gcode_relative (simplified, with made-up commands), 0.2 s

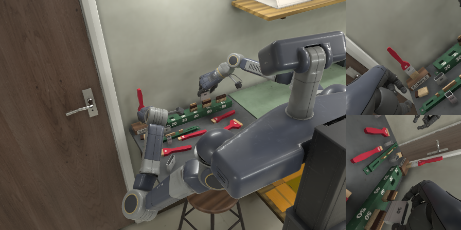R 696 -101 136, 50 -1 -87, 1 100 0, 30, tips 15 15 124, 15 76 125, 6 44 65, -10 40 58, -21 40 52. L 565 236 162, 30 -2 -95, -95 9 -30, 8, tips 15 -31 124, 15 -63 125, 6 -44 74, -10 -41 66, -22 -39 59. Base. Camera -401 527 959, 74 -30 -60, -42 -90 -7

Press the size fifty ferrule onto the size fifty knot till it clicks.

T1 G91 G1 X9.7 Y-12.9 Z-5.2 A0.1 B0.0 C0.7 S15.3
